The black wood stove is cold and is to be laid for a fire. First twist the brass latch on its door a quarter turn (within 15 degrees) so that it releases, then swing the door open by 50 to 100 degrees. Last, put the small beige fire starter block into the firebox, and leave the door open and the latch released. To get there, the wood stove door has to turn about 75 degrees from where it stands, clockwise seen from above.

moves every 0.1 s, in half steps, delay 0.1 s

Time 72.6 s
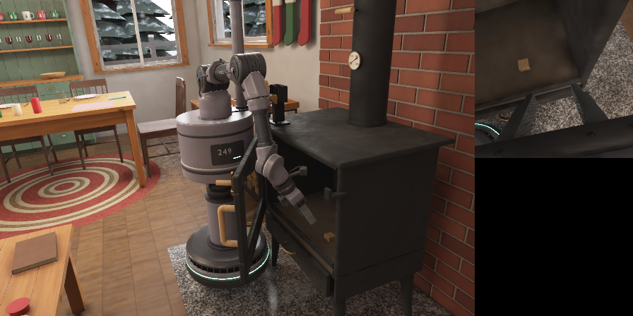C521 R551655509550585516531500405055e503521527

R480446511505494487500
R491470511504496491500
hold
hold
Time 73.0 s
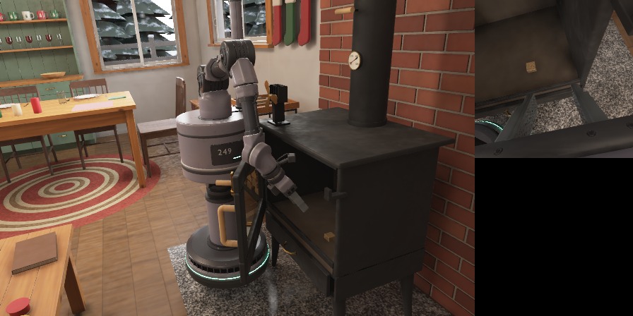C521 R547645511555582518533499406055e499516527

hold
R500498500
R500494500
R500484500e500486500
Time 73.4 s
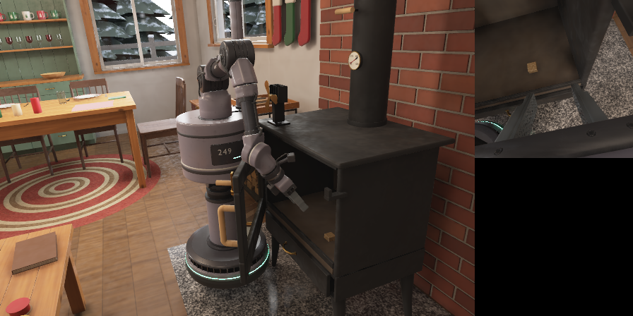C521 R547645511555581519534499406055e499516527

R500472500e500474500
R501464498e500464500
R500456500e500458500
R500450500e499450502
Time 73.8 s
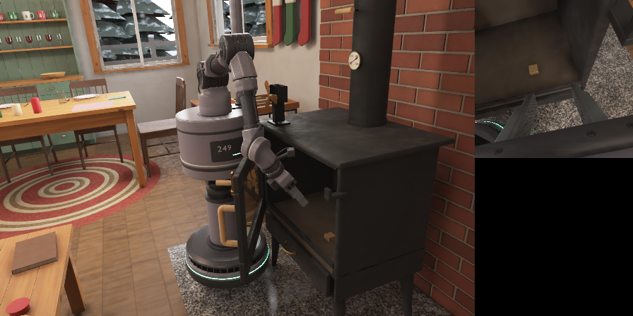C521 R547640510555581519534499406055e499511528

R500454500e500456500
R500458500e500458500
R500458500e500458500
R500458500e500458500
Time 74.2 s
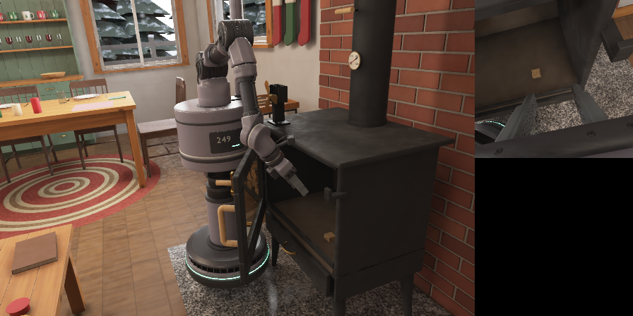C521 R547629510555581519534499406055e499501528

R500458500e500458500
R500460500e500460500
R500460500e500460500
R499458502e500460500
